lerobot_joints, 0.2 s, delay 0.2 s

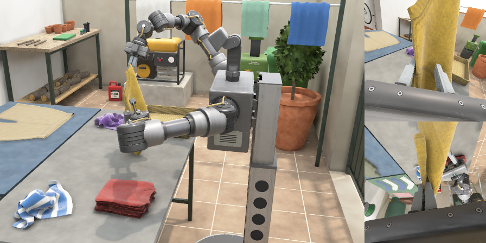R joints 142 24 -112 94 -45 40 -83, 538 -56 465, 22 52 -83, -97 11 -19, 3. L joints 92 45 -109 129 11 -19 81, 506 24 277, 43 -90 -12, -90 -43 -1, 40. Torso joints 688. Base. Camera -21 1690 923, 16 -92 -37, -98 -18 1
{"right_j1.pos": 142.0, "right_j2.pos": 23.6, "right_j3.pos": -111.7, "right_j4.pos": 93.8, "right_j5.pos": -44.7, "right_j6.pos": 40.0, "right_j7.pos": -83.4, "right_grip.pos": 2, "left_j1.pos": 92.0, "left_j2.pos": 44.9, "left_j3.pos": -109.3, "left_j4.pos": 129.1, "left_j5.pos": 10.9, "left_j6.pos": -19.0, "left_j7.pos": 81.2, "left_grip.pos": 36, "t1.pos": 687.5, "forward.pos": 0.0, "left.pos": 0.0, "turn_left.pos": 0.0}

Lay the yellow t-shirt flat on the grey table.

{"right_j1.pos": 142.0, "right_j2.pos": 23.7, "right_j3.pos": -111.7, "right_j4.pos": 93.8, "right_j5.pos": -44.7, "right_j6.pos": 40.0, "right_j7.pos": -83.4, "right_grip.pos": 0, "left_j1.pos": 92.4, "left_j2.pos": 46.7, "left_j3.pos": -109.3, "left_j4.pos": 130.3, "left_j5.pos": 10.4, "left_j6.pos": -18.4, "left_j7.pos": 81.2, "left_grip.pos": 41, "t1.pos": 687.6, "forward.pos": -0.2, "left.pos": 0.0, "turn_left.pos": 0.0}
